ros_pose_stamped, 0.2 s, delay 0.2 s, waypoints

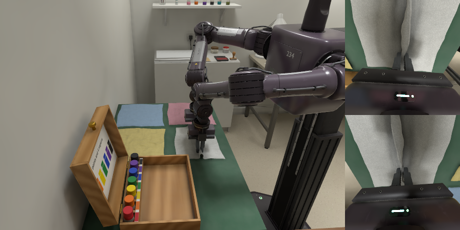R 380 -207 14, 0 -1 -100, 99 -15 0, 8. L 401 -68 14, 0 0 -100, -99 14 0, 9. Base. Camera 693 739 681, -18 -85 -50, -98 20 1
right_pose: {position: {x: 0.3802, y: -0.2071, z: 0.0143}, orientation: {x: 0.757, y: 0.653, z: -0.003, w: 0.001}}
right_gripper: {position: 0.0080}
left_pose: {position: {x: 0.4009, y: -0.0683, z: 0.0144}, orientation: {x: 0.654, y: -0.756, z: -0.001, w: 0.000}}
left_gripper: {position: 0.0087}
base: {forward: 0.0000, left: 0.0000, turn_left: 0.000}

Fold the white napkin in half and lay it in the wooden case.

right_pose: {position: {x: 0.3800, y: -0.2066, z: 0.0479}, orientation: {x: 0.758, y: 0.652, z: -0.001, w: -0.001}}
right_gripper: {position: 0.0082}
left_pose: {position: {x: 0.4003, y: -0.0678, z: 0.0479}, orientation: {x: 0.654, y: -0.757, z: 0.001, w: 0.000}}
left_gripper: {position: 0.0082}
base: {forward: -0.0005, left: 0.0000, turn_left: 0.000}
